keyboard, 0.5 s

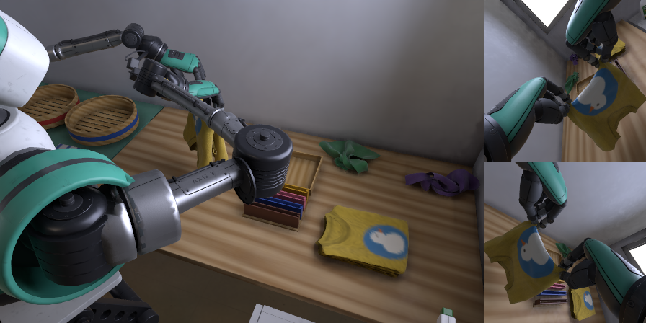R -104 537 815, 24 97 8, 64 -22 74, 1, tips 12 37 124, 22 51 126, 8 55 129, -13 47 122, -28 49 110. L -148 536 936, 24 97 8, -96 23 12, 0, tips 15 -50 121, 24 -59 127, 4 -41 122, -13 -47 121, -27 -49 109. Base. Camera 1680, -2 65 76, 100 3 0

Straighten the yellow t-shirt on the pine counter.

R> a23 w24 q4 x1 L> a32 w20 q4 B -8 3 -4.5
